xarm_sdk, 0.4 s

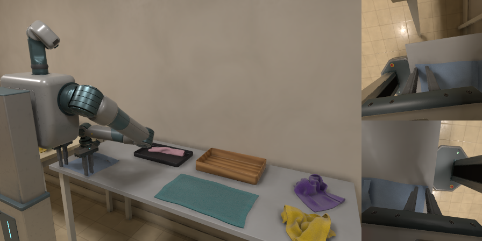R 306 65 816, 0 0 -100, -100 8 0, 25. L 312 290 815, 0 0 -100, 100 -1 0, 25. Base. Camera -642 -1046 1532, 85 45 -28, 47 -88 1
right.set_servo_cartesian([305.6, 65.4, 816.2, -179.8, 0.1, -94.5])
right.set_gripper_position(165)
left.set_servo_cartesian([311.9, 290.0, 815.0, 180.0, -0.1, 89.5])
left.set_gripper_position(166)
base.move(0.0, 0.0, 0.0)

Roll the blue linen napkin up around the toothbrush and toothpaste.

right.set_servo_cartesian([306.2, 66.0, 812.6, -179.8, 0.1, -94.6])
left.set_servo_cartesian([313.3, 290.2, 811.3, 179.9, -0.1, 89.5])
base.move(-0.1, -0.2, 0.0)
